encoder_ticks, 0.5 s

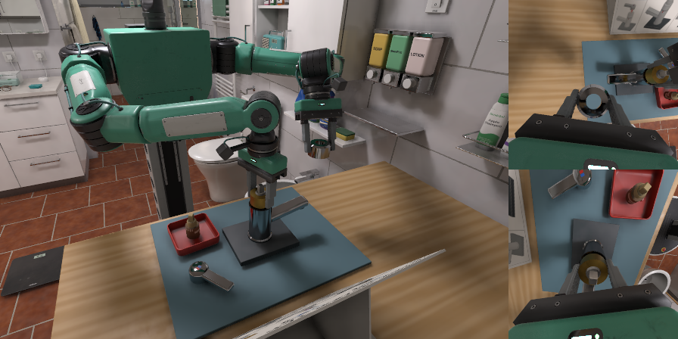R joints 80 1 -72 59 -108 99 131, 699 48 142, 0 0 -100, -97 -24 0, 49. L joints 84 49 -75 102 -105 81 34, 670 242 217, 38 -12 -92, -31 -95 0, 56. Torso joints 685. Base. Camera 1172 -239 531, -76 43 -49, 49 87 1
2957,2062,1225,2717,818,3177,3534,49,3003,2609,1195,3208,853,2971,2432,56,685,0,0,2048

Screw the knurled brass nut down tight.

2938,2055,1263,2717,782,3198,3910,39,3003,2610,1196,3208,854,2972,2431,46,685,0,0,2048
